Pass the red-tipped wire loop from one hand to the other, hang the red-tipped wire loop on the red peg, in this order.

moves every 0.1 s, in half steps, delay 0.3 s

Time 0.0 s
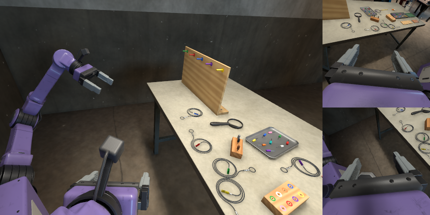C531 R479575304501559581600500499094e496599200 L440576418586545477475498403094e345615405

hold
R500496500 L500496500
R500488500e500488500 L500488500e500488500
R500474500e500474500 L500474500e500474500
R500460500e500460500 L500460500e500460500
R499450499e499452501 L499450499e503452500
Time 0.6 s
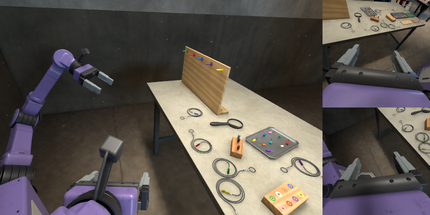C531 R479575304501559581600500499094e496599200 L440575418586545477475498403094e345614405

R500442500e499448504 L500442500e506446500
R500450500e500452503 L500450500e503452500
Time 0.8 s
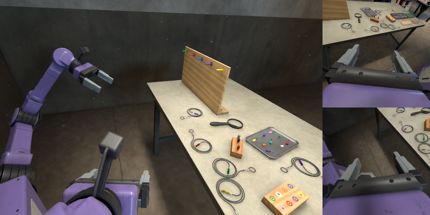C531 R479572304501559581600500499094e496595200 L440572418586545477475498403094e345610405

R500454500e500454500 L500454500e500454500
R500456500e501456499 L500456500e497456500
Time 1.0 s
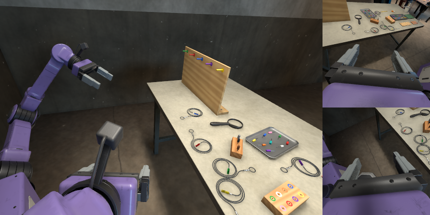C531 R479568304501559581600500499094e495593200 L440569418586545477475498403094e345608405

R500452500e500452500 L500452500e500452500
R500452500e500452500 L500452500e500452500
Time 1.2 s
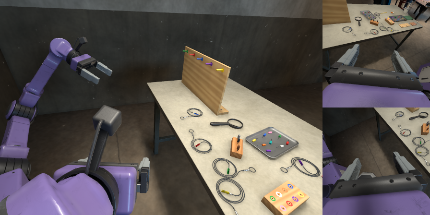C531 R479562304501559581600500499094e495586201 L440563418586545476474498403094e345601405

R500452500e500452500 L500452500e500452500
R500452500e500452500 L500452500e500452500
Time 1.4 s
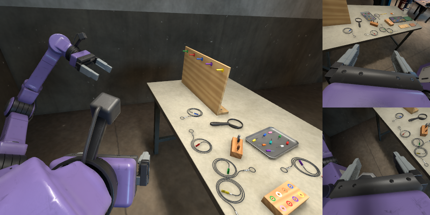C531 R479558304501559581600500499094e495581201 L440558418586545477475498403094e345596405

R500454500e500454500 L500452500e500454500
R500454500e500454500 L500454500e500454500
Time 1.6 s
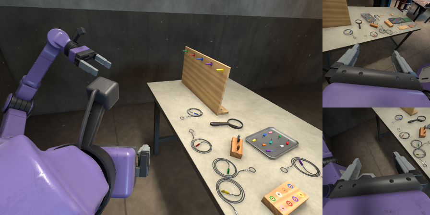C531 R479554304501559581600500499094e495579201 L440555418586545477475498403094e345594405

R500454500e500454500 L501454499e500454500
R500454500e500454500 L500454500e500454500
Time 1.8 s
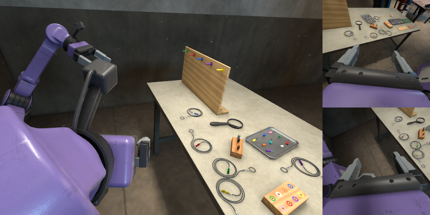C531 R479549304501559581600500499094e495572201 L440549418586545477475498403094e345587405

R499456499e500456500 L499454499e500456500
R499456499e500456500 L499456499e500456500
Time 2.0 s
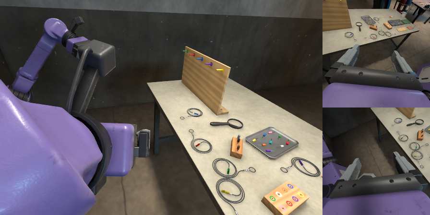C531 R479545304501559581600500499094e495570201 L440546418586545477475498403094e346585405

R500460500e500458497 L500460500e497460500
R500470500e500464494 L500470500e494466500
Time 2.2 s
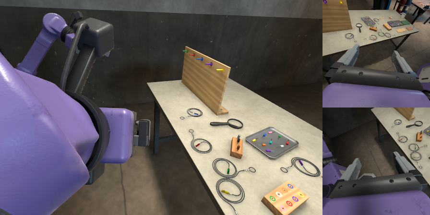C531 R479541304501559581600500499094e495565201 L440541418586545477475498403094e346581405

R500484500 Le494480500
hold
